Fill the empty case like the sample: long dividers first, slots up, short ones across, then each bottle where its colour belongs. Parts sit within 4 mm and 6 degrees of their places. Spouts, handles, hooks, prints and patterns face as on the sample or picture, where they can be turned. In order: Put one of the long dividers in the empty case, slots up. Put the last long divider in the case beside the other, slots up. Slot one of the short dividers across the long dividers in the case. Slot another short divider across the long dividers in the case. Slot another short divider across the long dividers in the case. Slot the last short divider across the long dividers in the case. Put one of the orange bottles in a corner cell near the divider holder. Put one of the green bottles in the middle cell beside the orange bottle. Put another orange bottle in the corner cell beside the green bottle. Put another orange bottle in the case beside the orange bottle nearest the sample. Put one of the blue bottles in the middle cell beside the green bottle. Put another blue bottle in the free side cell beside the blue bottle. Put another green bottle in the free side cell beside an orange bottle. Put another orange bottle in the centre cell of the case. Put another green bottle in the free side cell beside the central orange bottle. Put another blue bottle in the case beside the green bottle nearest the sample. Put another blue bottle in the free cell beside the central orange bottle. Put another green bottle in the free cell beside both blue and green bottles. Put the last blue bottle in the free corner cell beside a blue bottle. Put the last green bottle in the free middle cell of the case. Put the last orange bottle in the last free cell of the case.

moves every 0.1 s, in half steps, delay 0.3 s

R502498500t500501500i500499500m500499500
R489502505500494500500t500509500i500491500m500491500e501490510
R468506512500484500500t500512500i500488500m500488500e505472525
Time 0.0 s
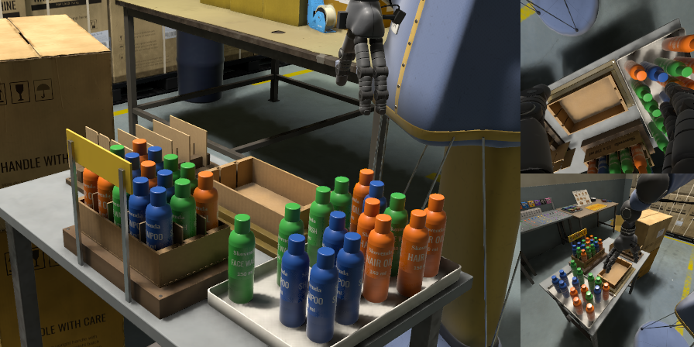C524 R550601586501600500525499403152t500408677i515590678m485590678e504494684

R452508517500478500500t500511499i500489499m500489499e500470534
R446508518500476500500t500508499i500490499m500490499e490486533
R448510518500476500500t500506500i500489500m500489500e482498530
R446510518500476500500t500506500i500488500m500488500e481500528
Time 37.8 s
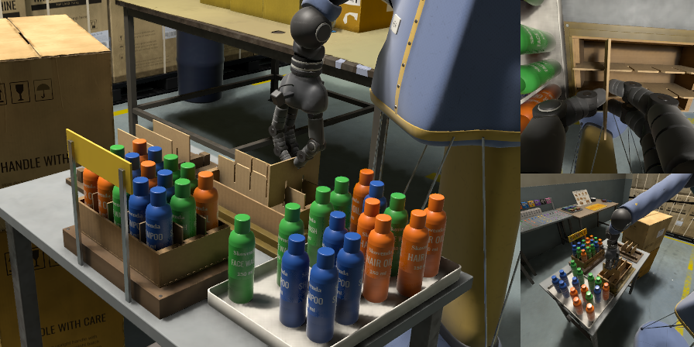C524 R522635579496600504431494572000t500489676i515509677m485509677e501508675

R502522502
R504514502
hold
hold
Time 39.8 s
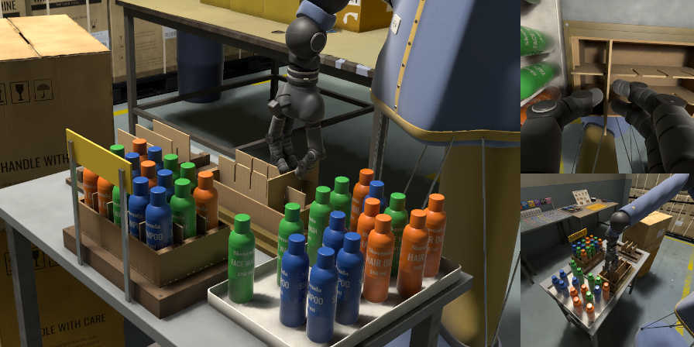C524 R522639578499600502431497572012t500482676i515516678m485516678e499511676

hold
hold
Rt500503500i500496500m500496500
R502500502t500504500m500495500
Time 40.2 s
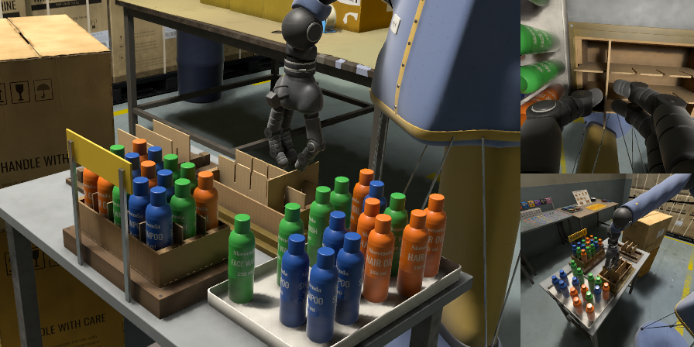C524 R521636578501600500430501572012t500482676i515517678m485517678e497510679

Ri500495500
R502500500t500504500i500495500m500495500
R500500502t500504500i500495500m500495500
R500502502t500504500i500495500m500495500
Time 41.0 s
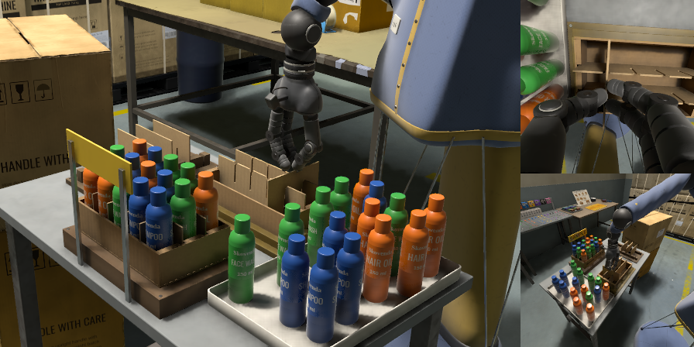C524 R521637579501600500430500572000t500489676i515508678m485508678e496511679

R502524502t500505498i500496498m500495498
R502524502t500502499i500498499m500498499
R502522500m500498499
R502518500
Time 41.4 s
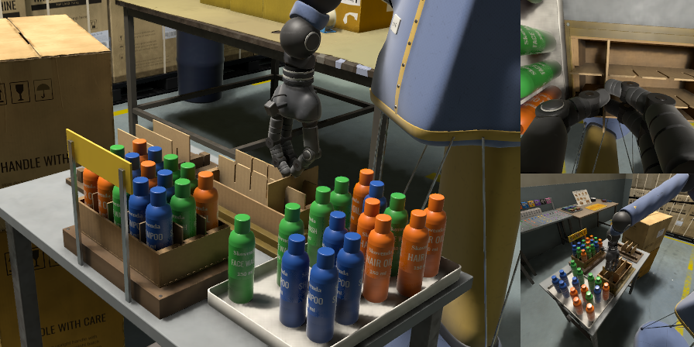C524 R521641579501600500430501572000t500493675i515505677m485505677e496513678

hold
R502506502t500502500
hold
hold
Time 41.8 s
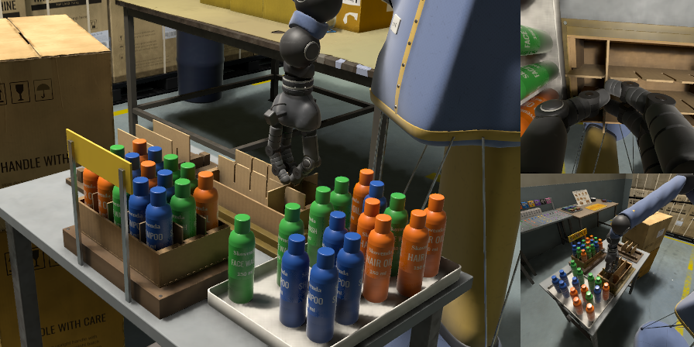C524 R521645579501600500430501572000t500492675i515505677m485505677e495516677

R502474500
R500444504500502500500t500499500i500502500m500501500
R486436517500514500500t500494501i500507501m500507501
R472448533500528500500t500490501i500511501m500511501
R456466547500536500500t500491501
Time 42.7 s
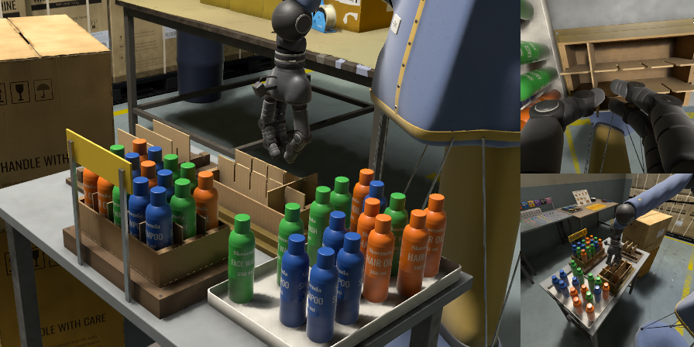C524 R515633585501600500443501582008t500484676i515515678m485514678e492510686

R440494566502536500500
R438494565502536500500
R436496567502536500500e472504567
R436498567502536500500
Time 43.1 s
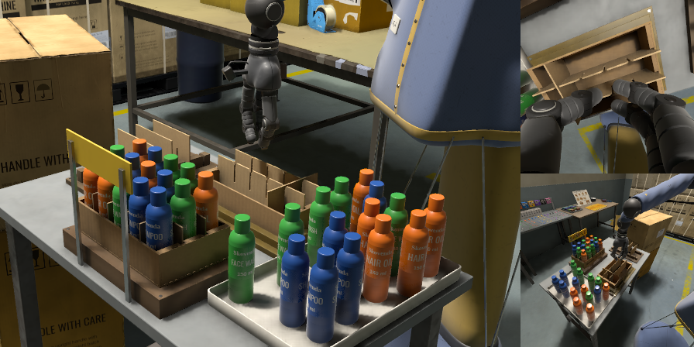C524 R502631598501600499467502595012t500482676i515517678m485517678e482511701

R436498567500536502500
R436498567500536502500
R436498569502538500500
R438500565502538500500e485504563
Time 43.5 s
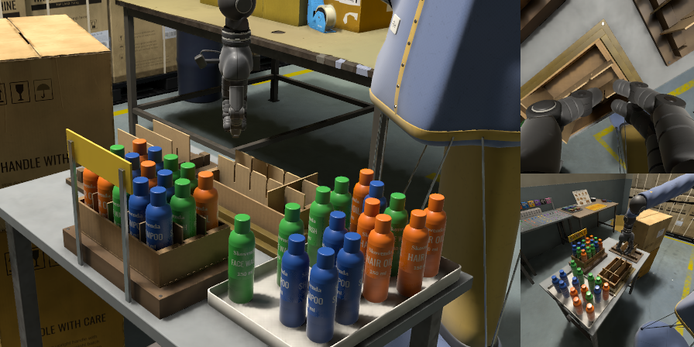C524 R488630612501600499493501600013t500482676i515517678m485517678e476512716

R438502563502536500500e500480554
R441502562502536500500e500482552
R441502562500536500500e492500555
R441506562500536502500
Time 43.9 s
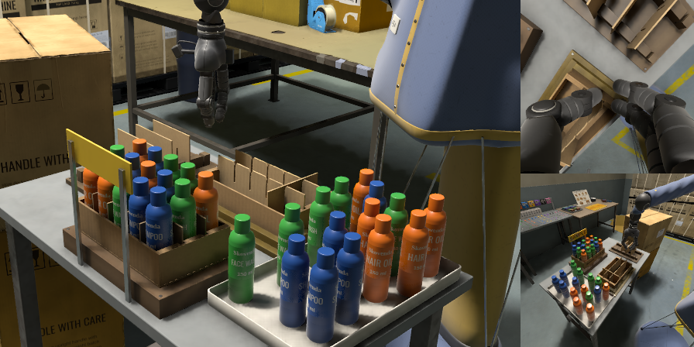C524 R473631626501600499521501598013t500482676i515517678m485517678e471514732

R443510560500536502500
R449516555502536500500
R454520547502536500500
R466528534502532500500
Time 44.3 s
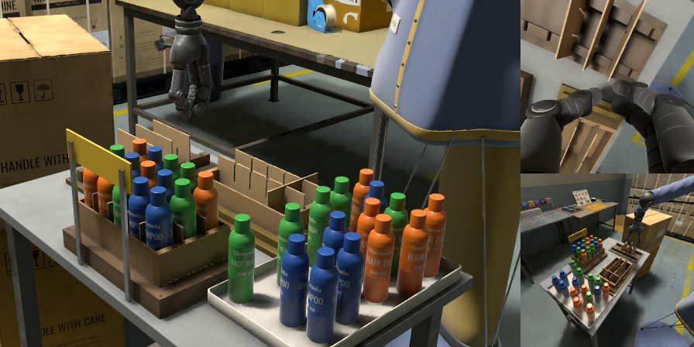C524 R460632639501600499546501589013t500482676i515517678m485517678e470512744

R479530522500526502500
R493520511500514502500
R500506504
R502498498
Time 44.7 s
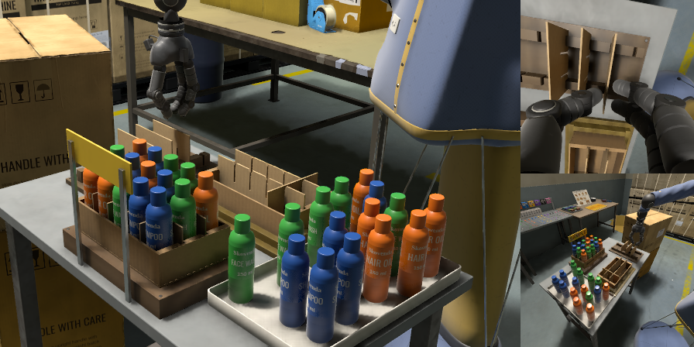C524 R450636650501600499567500574013t500482676i515517678m485517678e467518753

hold
hold
hold
hold
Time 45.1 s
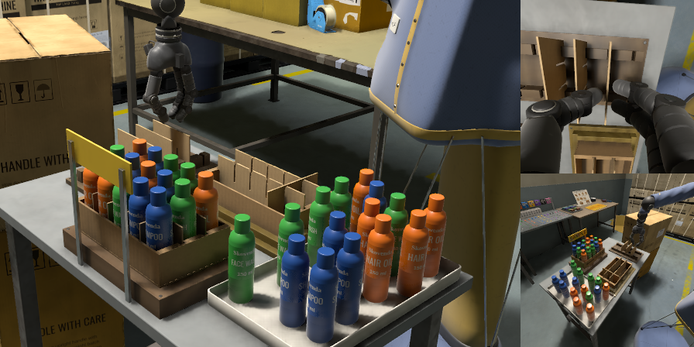C524 R448639651500600499571500570013t500482676i515517678m485517678e466520754

R502498496
hold
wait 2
R504518500
R504538500
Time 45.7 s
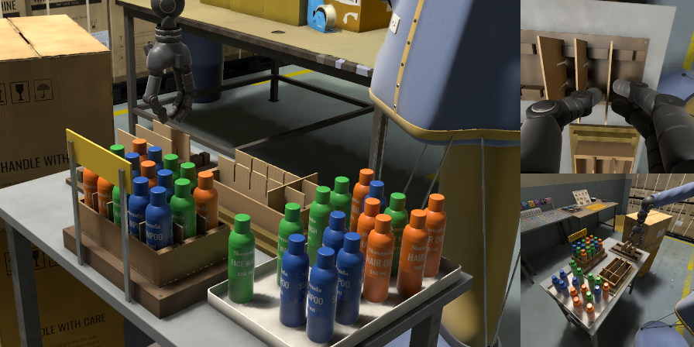C524 R448640651500600499571500570013t500482676i515517678m485517678e466520754

R502548500
R500542498e491526491
R502524498
hold
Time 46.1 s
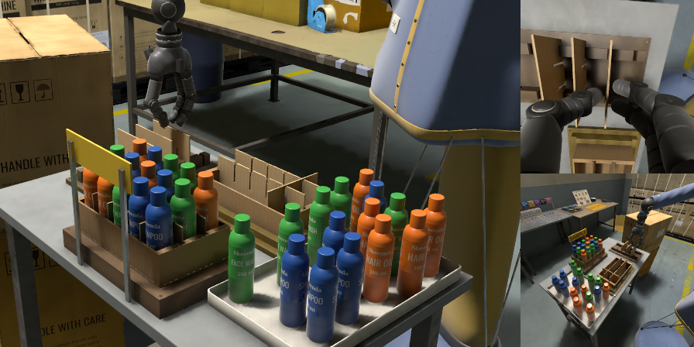C524 R448644651500600499571500570013t500482676i515517678m485517678e465523754

hold
hold
Rt500504500i500495500m500496500
Rt500505500m500495500
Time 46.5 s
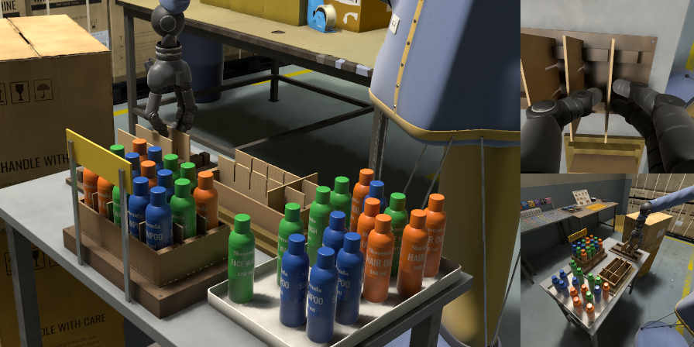C524 R448650651500600499571500570013t500482676i515517678m485517678e464525753

Ri500495500
Rt500505500i500494500m500495500
Rt500505500i500494500m500495500
Rt500502500i500499500m500495500
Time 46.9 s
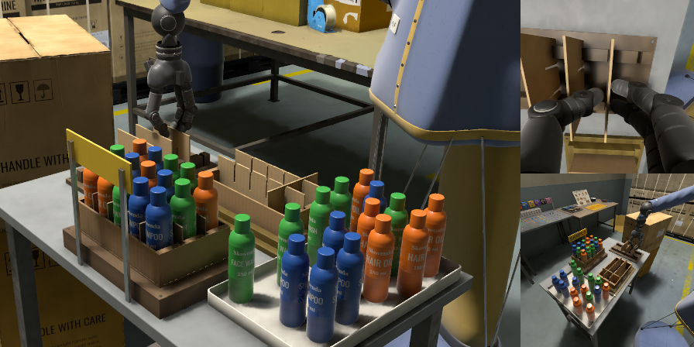C524 R448650651500600499571500570007t500485676i515514678m485514678e464525753

Rt500503498i500497498m500498499
Rt500508496i500493496m500495497
Rt500513493i500489495m500492495
Rt500513494m500491496
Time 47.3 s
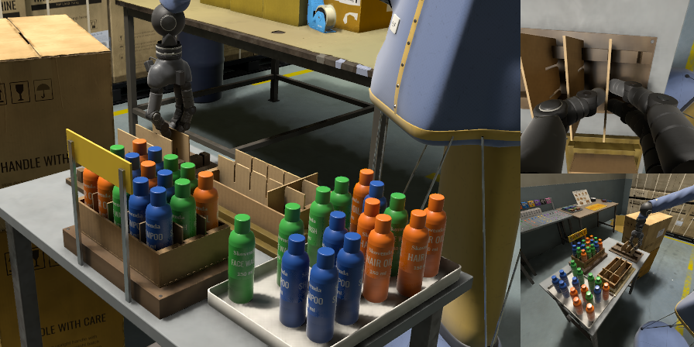C524 R448649651500600499571500570000t500488677i515510679m485510679e464525753

R502492498
R502466498
R502436498
R504408498
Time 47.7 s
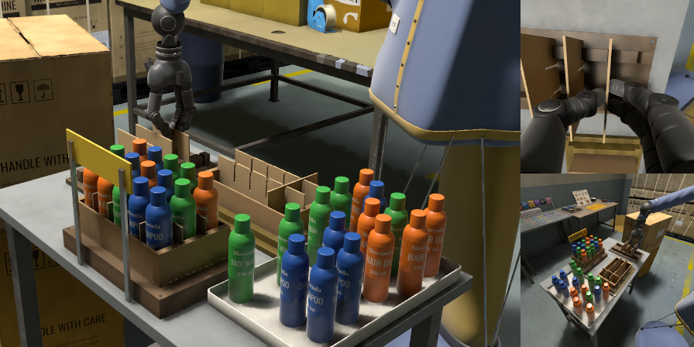C524 R448650651500600499571500570000t500489676i515509678m485509677e464526753

R504394496e526438501
R514400487502494500500e540416484
R525416473502484500500e542418469
R541448458502472500500e531446461
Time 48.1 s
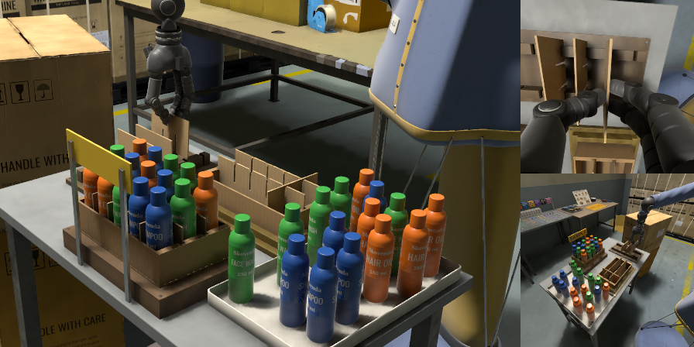C524 R448638651500600499571501570000t500489676i515509678m485510678e466519755

R550476449502466500500e517474456
R555494446500462500500e512486451
R557498446500462502500e510490451
R557498446500462502500e510490449
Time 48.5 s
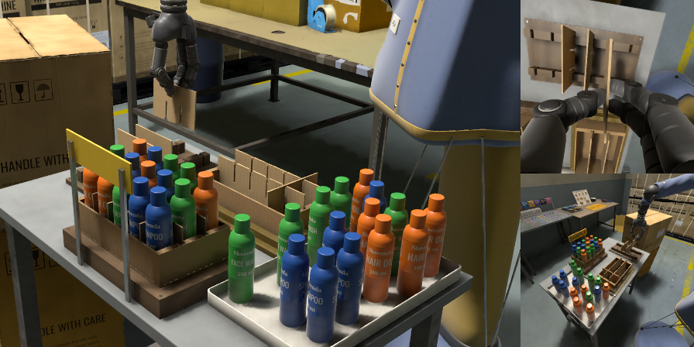C524 R453621646500600499563501577000t500489676i515509678m485510678e474503750

R557498444500462502500
R557498444500462502500
R557498444502462502500
R557498444502462500500
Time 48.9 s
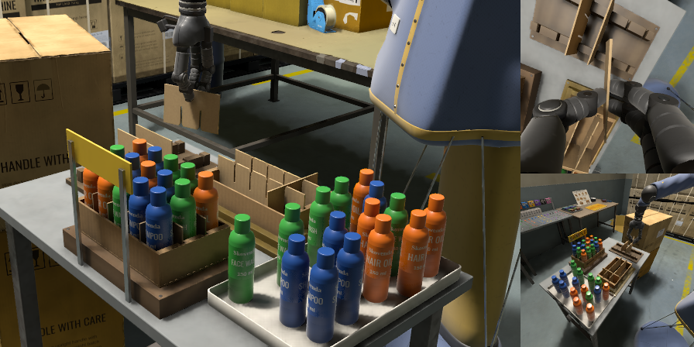C524 R464621635499600500540501592000t500489676i515509678m485510678e477500739

R559498444500462500500e512504447
R557498444500462502500e510508449
R557498446500462502500
R557498444502462502500
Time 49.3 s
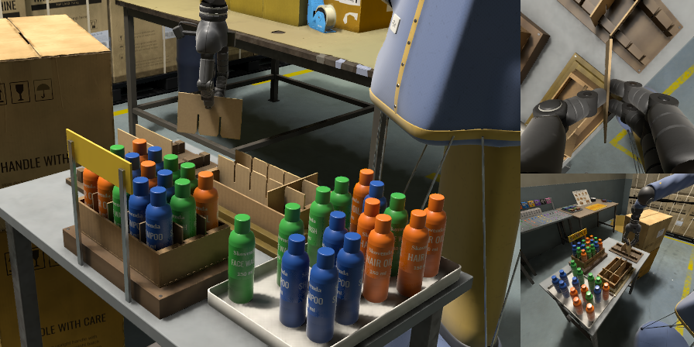C524 R476621624497600500512500599000t500489676i515509678m485510678e481497727

R557498444502462502500
R557498444502462502500
R555498446502462500500
R555498444502462500500
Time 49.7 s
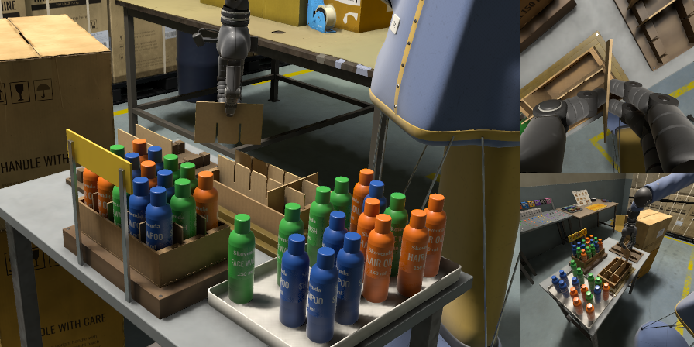C524 R488621613496600500485500599000t500489676i515509678m485510678e485496716

R557498444502462502500
R557498446502462502500e541488442
R554500448502462502500
R548504453502468500500
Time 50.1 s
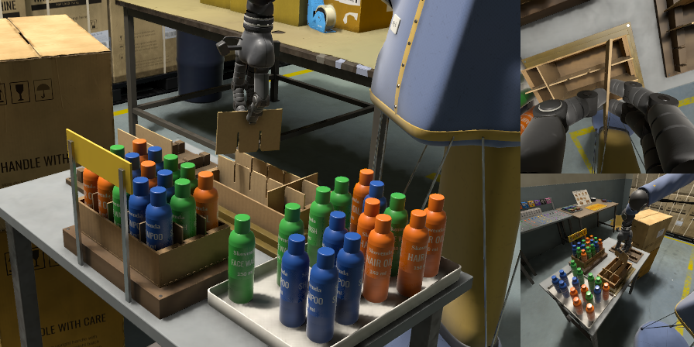C524 R499621601495600500458498590000t500489676i515509678m485510678e492495703

R539510462500474500500
R522508480500486500500
hold
R502498502
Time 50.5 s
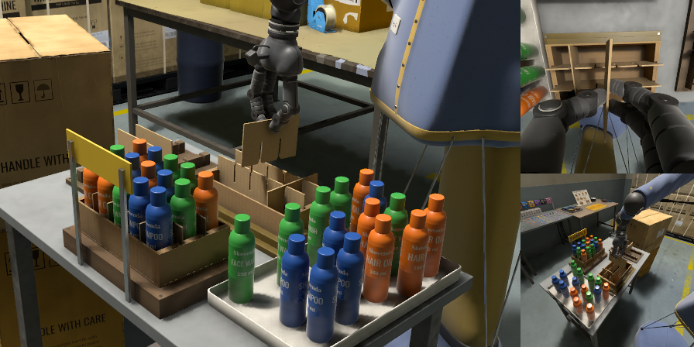C524 R510621590493600501435495576000t500489676i515509678m485510678e501492691

R502496502498500500500
R502498500
R502510500
R502520500
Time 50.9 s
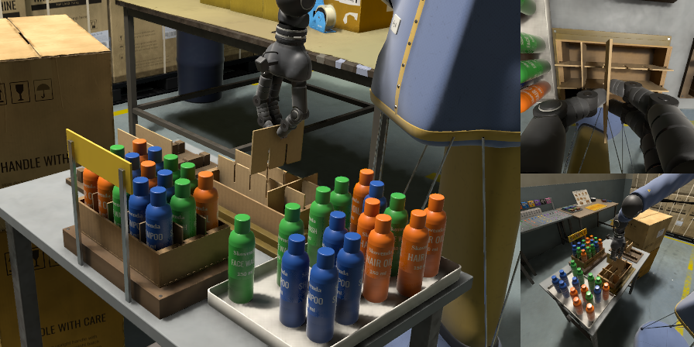C524 R513623588493600500431495572000t500489676i515509678m485510678e503493688

R502528500
R502530500
R502532500
R502528500
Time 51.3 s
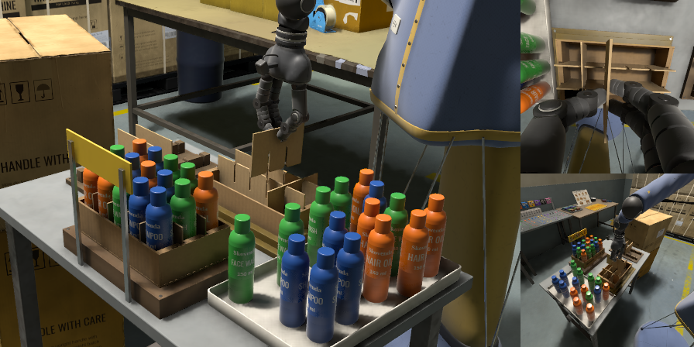C524 R513625588493600500431496572000t500489676i515509678m485510678e502494688

R502516500
R502506500
hold
hold
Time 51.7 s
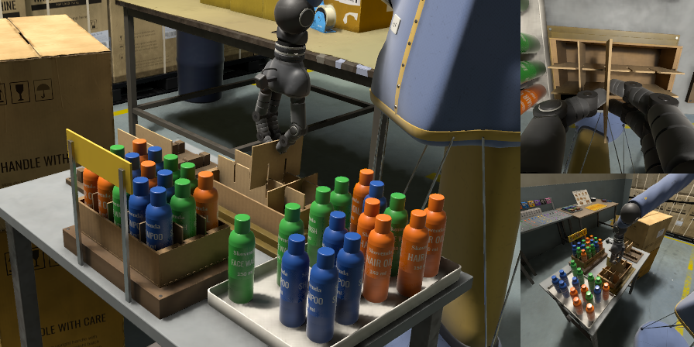C524 R513631588493600500431496572000t500489676i515509678m485510678e500498686

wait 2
R502498502
hold
Rm500490496
hold
